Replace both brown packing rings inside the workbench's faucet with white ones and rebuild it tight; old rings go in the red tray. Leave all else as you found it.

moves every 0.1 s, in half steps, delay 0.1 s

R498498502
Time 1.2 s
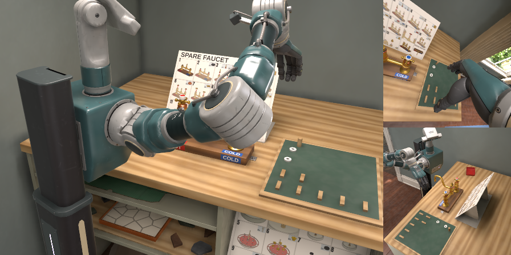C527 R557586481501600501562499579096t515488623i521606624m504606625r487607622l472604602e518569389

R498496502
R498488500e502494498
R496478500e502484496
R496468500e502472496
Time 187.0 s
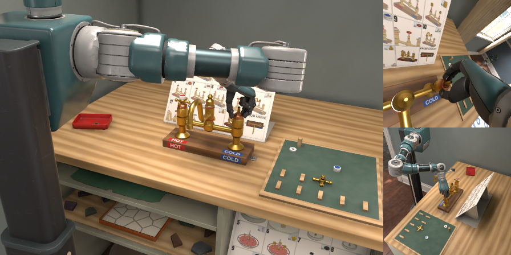C527 R541628520500600501593500536030t515523625i524568625m507568626r490543556l478542551e547564435

Rt500498500i500503500m500502500
Rt500496500i500505500m500505500
Rm500505499r500498504l500498504
Ri500503500r500499504l500499503
Rm500502500r500500505l501498504
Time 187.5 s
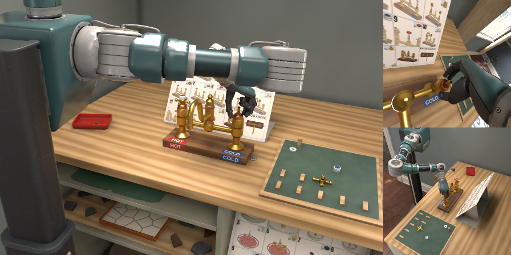C527 R541628520500600501593500537039t515519625i524573625m507574625r490541559l478540554e547564435

Ri500501500r500499505l501499504
R498488498r500499505l501499504
R498474498r500499503
R496460500r500500502l500500502
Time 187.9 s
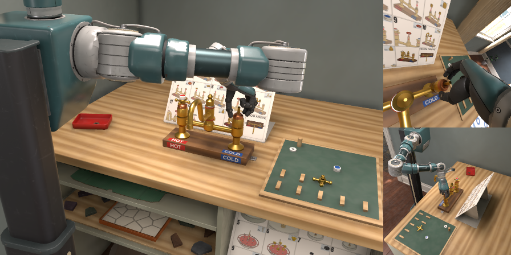C527 R541626520500600501593500536041t515519625i524574625m507575625r490540565l479539559e547563434

R496450500
R498452498
R498460498
R498476500
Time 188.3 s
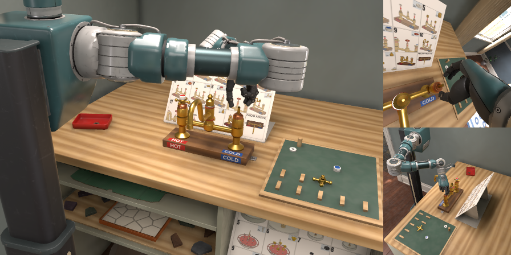C527 R541616520500600501593500536041t515519625i524574625m507575625r490541566l478539560e547561433

R496490500
hold
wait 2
Rt500498500i499504501m499497499
Rt500490501i498513502m498484490
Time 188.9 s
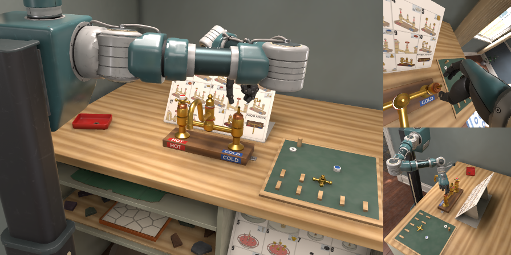C527 R541615520500600501593500536041t515519625i524574625m507575625r490541566l478539560e547561433

Rt500479501i496523501m499475474
Rt500474499i493525498m500474459
Rt500479497i494518496m500486462
Ri495509497m501495477
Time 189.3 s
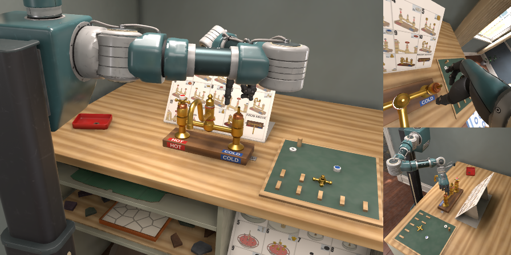C527 R541615520500600501593500536063t515495625i519600626m504546590r490541566l478539560e547561433

Rm501499491
hold
R498498498t500501500i499498500m500500499e500488496
R511492489t500507502i499493502
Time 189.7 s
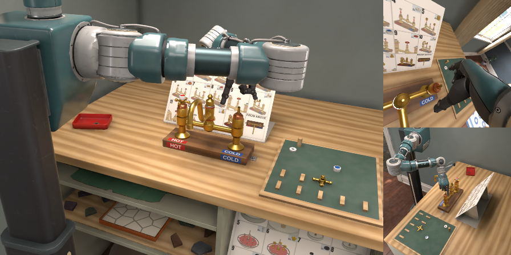C527 R541615520500600501593500537072t515488623i516606624m506543575r490541566l478539560e547561433

R531486477t500512501i500488501
R553496457t500515501i500485501
R572512443t500511500i500488500
R581526438t500510500i500489500
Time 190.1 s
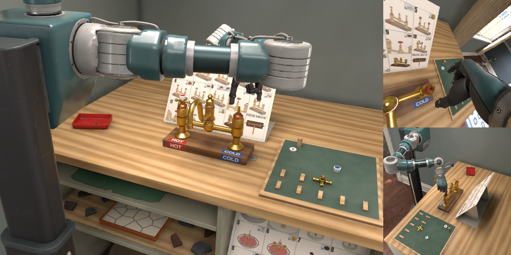C527 R550614514500600501593500537050t515502625i515590625m506544575r490541566l478539560e546558422

R581534438t500512500i500488500
R579538440t500512500i500488500
R578540442t500510500i500490500
R578544442t500509500i500495500
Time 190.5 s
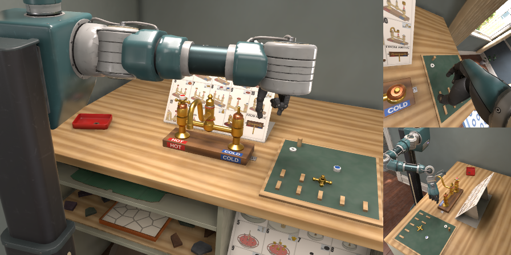C527 R568622502500600501593500537030t515515625i515576625m506544575r490541566l478539560e543555410

R576546442t500499500
R576550442t500504499i500492499m500500498r500500498l500500498
R575552441t500502500i500498500m500500499r500500501l501500500
R574554443t500505499i500497499r500499500
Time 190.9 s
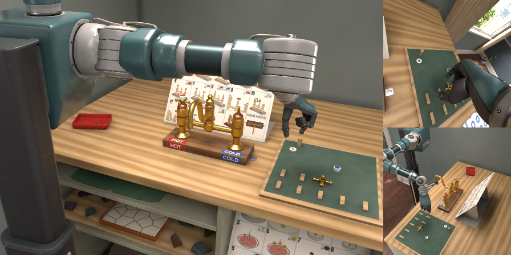C527 R585633489500600501593500537022t515520624i515570625m506543573r490541565l478539559e541553405

R570558447t500501500i500502500m500500501r500500501l500500501
R559562454
R546564463
R526558479
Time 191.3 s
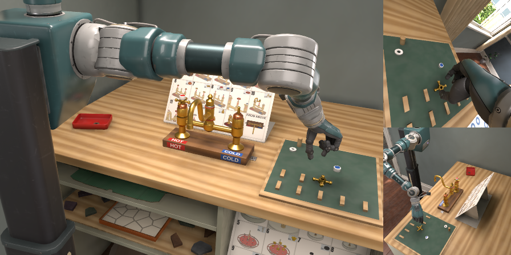C527 R598644480500600501593500537020t515523624i515571625m506543574r490540566l478539560e542553407

R507548491
R498532500
R496520500
R496510500
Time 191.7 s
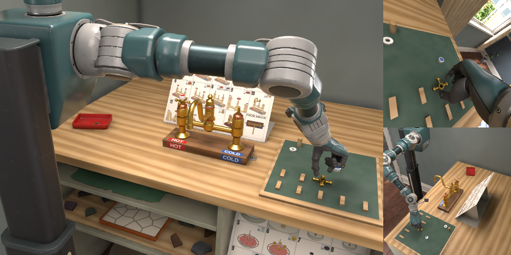C527 R602655477500600501593500537020t515522624i515571625m506543574r490540566l478539560e544556412

R496504498500500500500
hold
hold
hold
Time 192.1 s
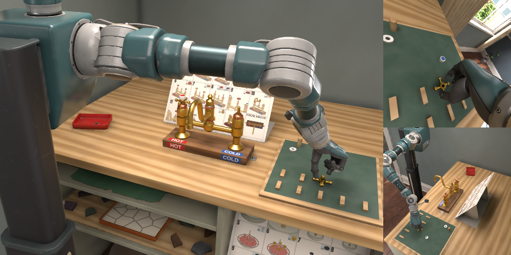C527 R602656477500600501593500537020t515522624i515571625m506543574r490540566l478539560e544557413

R498500498
R500502496
R498506496
R496510498
R496510498
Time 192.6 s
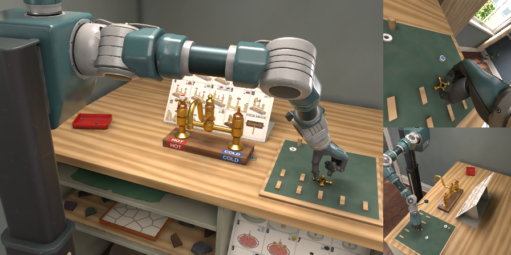C527 R603658477500600501593500537020t515522624i515571625m506543574r490540566l478539560e544557413

R498510500
R496510500
R496510500
R498506498
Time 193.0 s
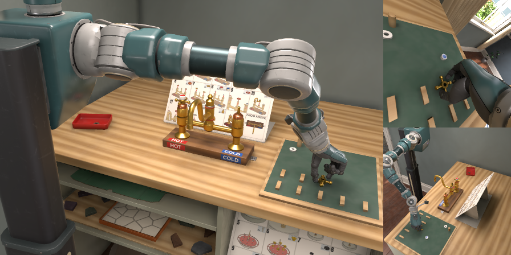C527 R603660477500600501593500537020t515522624i515571625m506543574r490540566l478539560e545558415

R498504498
R496504498
R496506500
R496504500
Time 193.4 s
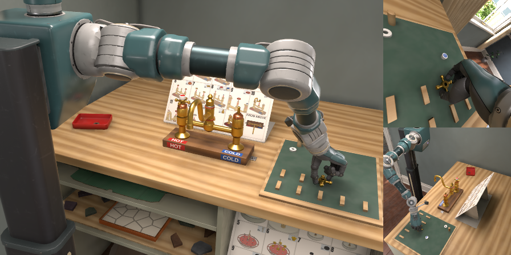C527 R603662477500600501593500537020t515522624i515571625m506543574r490540566l478539560e545559415

R496498500
hold
hold
hold
hold
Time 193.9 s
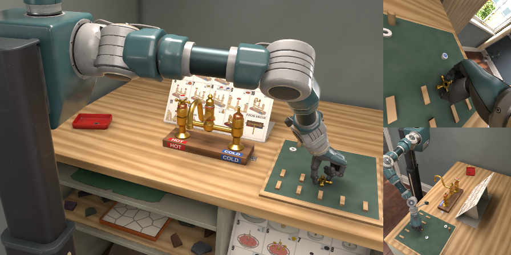C527 R603662477500600501593500537020t515523624i515571625m506543574r490540566l478539560e545558415

hold
Rt500501500
R496498498t500505500i500496500
hold
Rt500504500
Rt500504500i500496500
Rt500504500
Rt500504500i500496500
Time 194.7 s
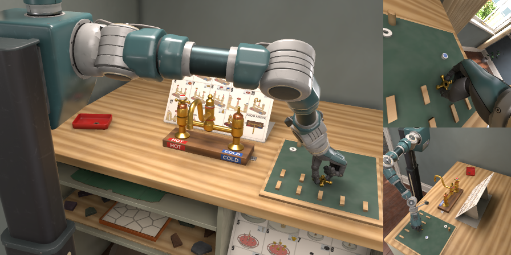C527 R603662477500600501593500537011t515528624i516566625m506543574r490540566l478539560e545558415

Rt500504500i500496500
Rt500501500i500496500
Rt500501499i500498499
Rt500506498i500495498m500500499r500500499l501500499
Rt501511497i501491497m500500497r500500497l501500497
Ri501492498
Rm500500497r500500497l501500497
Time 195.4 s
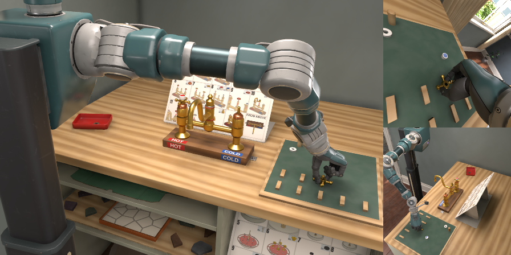C527 R603662477500600501593500537007t515532624i515563625m506544572r490540564l479539558e545558415

Rt500508498i501492498m500500497r500500497l501501497
R496492500m500500497
R496484500m500500497r500500497l500500498
R496474500t501505499i501495499m500500497l500500498
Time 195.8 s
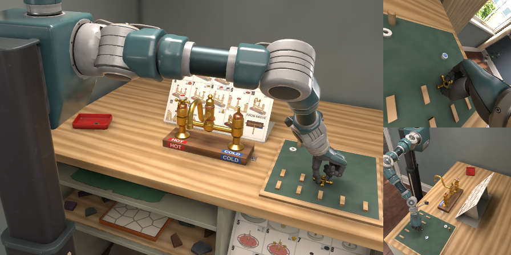C527 R603661477500600501593500537007t515532624i515563625m506544569r490540561l479540555e544558415

R498466498t500503499i500497499m500500497r500501498
R498458498l500501499
R496452500t500504499i500495499r499502500l500501500
R481442512t501506499i501494499r499501500
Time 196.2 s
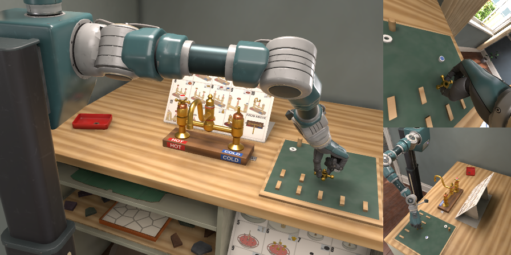C527 R603653477500600501593500537008t515531624i515563625m506544565r490541559l479540553e543555410

R461432524t501507498i501493498m500501500r500501499l500501500
R442428538t501508498i501492498m500501499r500501498l500501499
R429432547t500509497i501491497m500501498
R424438554r500501498l500500499
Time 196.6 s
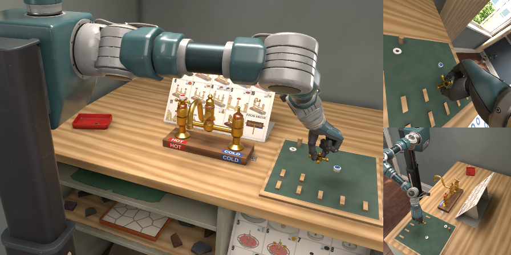C527 R594640483500600501593499537007t515532624i515563625m506545565r490542558l478541552e541552405

R422442556t501509498l500500499
R420446556
R418448558
R418450558
